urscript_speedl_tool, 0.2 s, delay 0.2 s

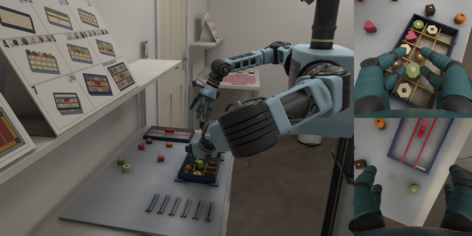R 100 419 1327, -41 91 -9, -20 0 98, 112, tips 19 -66 131, 19 66 131, -19 66 131, -19 -66 131. L 80 469 977, -14 67 73, 98 0 19, 21, tips 19 19 131, 19 -19 131, -19 -20 131, -19 20 132. Base. Camera 1364, 0 32 95, 100 -1 0

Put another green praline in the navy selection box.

speedl(in_tool([0.000, 0.000, 0.000, 0.00, 0.00, 0.00]), a=5) # right
rq_move(0) # right
set_thumb([0.000, 0.000, 0.000]) # right
set_index([0.000, 0.000, 0.000]) # right
set_middle([0.000, 0.000, 0.000]) # right
set_ring([0.000, 0.000, 0.000]) # right
speedl(in_tool([-0.001, -0.003, 0.002, 0.00, 0.00, 0.00]), a=5) # left
rq_move(207) # left
set_thumb([0.000, 0.000, 0.000]) # left
set_index([0.000, 0.000, 0.000]) # left
set_middle([0.000, 0.000, 0.000]) # left
set_ring([0.000, 0.000, 0.000]) # left
set_base([0.000, 0.000, 0.00])
